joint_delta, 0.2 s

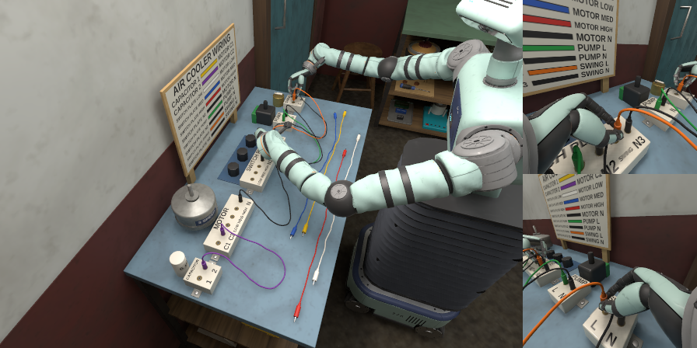R joints 54 42 -10 51 117 -83 14, 648 -273 831, -20 69 -69, 96 27 -1, 0, tips 13 35 104, 13 54 106, 6 37 53. L joints 68 34 -51 64 105 -43 32, 653 18 830, -19 -69 -69, -96 27 0, 1, tips 14 -29 105, 14 -48 106, 6 -37 55. Torso joints 180. Base. Camera 361 841 1581, 25 -63 -74, -93 -36 -2

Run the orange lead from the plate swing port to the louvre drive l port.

R503497501487501498491501t501512495i502484495m500500500 L498495501492502500492499t500490497i501510496m500500500
